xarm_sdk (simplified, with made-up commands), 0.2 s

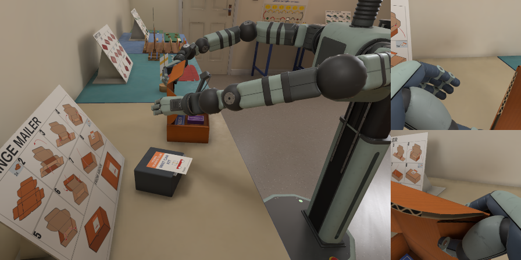R 666 -148 971, -16 83 -54, 98 21 3, 6, tips 12 30 104, 17 50 105, 3 48 103, -10 53 102. L 676 92 972, 13 -83 -54, -99 -13 -4, 63, tips 13 -1 104, 18 -77 105, 3 -77 105, -11 -77 102. Base. Camera 649 845 1318, -7 -86 -50, -100 6 4
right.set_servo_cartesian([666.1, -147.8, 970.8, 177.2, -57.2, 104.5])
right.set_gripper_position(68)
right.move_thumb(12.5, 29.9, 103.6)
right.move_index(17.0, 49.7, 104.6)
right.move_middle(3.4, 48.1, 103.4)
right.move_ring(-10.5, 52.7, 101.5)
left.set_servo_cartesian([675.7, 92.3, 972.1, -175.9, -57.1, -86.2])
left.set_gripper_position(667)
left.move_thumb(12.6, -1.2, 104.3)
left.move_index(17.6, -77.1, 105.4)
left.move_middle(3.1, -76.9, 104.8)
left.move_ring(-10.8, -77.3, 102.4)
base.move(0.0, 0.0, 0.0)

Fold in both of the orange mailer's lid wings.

right.set_servo_cartesian([666.0, -148.0, 970.9, 177.2, -57.2, 104.5])
right.set_gripper_position(0)
right.move_thumb(10.4, 45.2, 97.6)
right.move_index(17.0, 40.8, 101.6)
right.move_middle(3.3, 44.2, 101.5)
right.move_ring(-10.5, 51.9, 101.5)
left.set_servo_cartesian([675.9, 92.2, 972.1, -176.0, -57.0, -86.2])
left.set_gripper_position(669)
left.move_thumb(12.6, -1.1, 104.4)
left.move_index(17.6, -77.3, 105.4)
left.move_middle(3.2, -77.2, 104.9)
left.move_ring(-10.7, -77.3, 102.3)
